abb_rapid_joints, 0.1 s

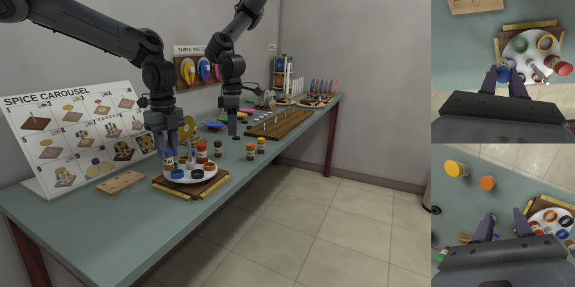R joints 61 41 -119 126 -61 -45 139, 188 -184 905, 0 -1 -100, -50 87 -1, 44. L joints 64 20 -116 113 -67 -36 -13, 238 77 900, 1 0 -100, -25 -97 0, 28. Torso joints 593. Base. Camera -258 527 1164, 55 -76 -35, -81 -58 -3
T_ROB_R: MoveAbsJ [61.1,41.1,-119.4,126.5,-60.6,-45.5,139.3], vmax, fine, tool0;
T_ROB_R: g_MoveTo 44.3;
T_ROB_L: MoveAbsJ [64.2,19.8,-115.8,113.5,-66.8,-36.2,-13.0], vmax, fine, tool0;
T_ROB_L: g_MoveTo 28.2;
Set_torso [592.6];
Set_base [0.0,0.0,0.0];

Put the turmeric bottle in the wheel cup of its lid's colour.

T_ROB_R: MoveAbsJ [60.1,51.9,-123.0,127.9,-49.8,-47.4,124.1], vmax, fine, tool0;
T_ROB_L: MoveAbsJ [62.7,16.4,-115.8,112.1,-67.9,-37.0,-10.3], vmax, fine, tool0;
T_ROB_L: g_MoveTo 0.0;
Set_base [-0.1,0.1,0.0];
